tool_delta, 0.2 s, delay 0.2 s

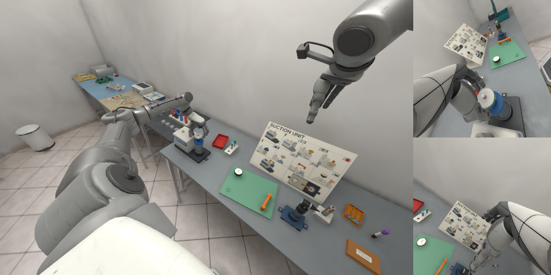R 325 212 376, 0 100 0, 65 0 76, 104, tips 9 -10 133, 25 112 135, 7 113 135, -11 113 131. L -52 556 677, -2 100 -4, -98 -1 20, 56, tips 13 -15 134, 26 -87 135, 7 -87 135, -11 -44 71. Base. Camera 742, 0 65 76, 100 0 0

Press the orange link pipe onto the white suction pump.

R500500500 L524465465498499505500t500500500i500500500m500500500r500500500 B500500500
